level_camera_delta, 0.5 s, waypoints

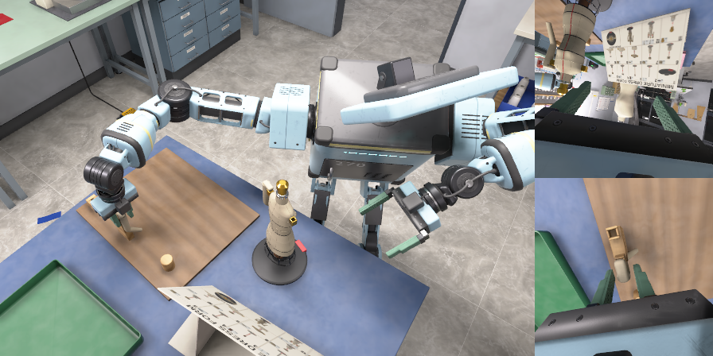R -418 945 651, -6 100 5, 66 0 75, 34. L 246 759 486, -83 47 -30, 35 1 -94, 110. Base. Camera 1092, 0 76 65, 100 0 0

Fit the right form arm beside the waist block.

R500500500500500500466 L500500500500500500500
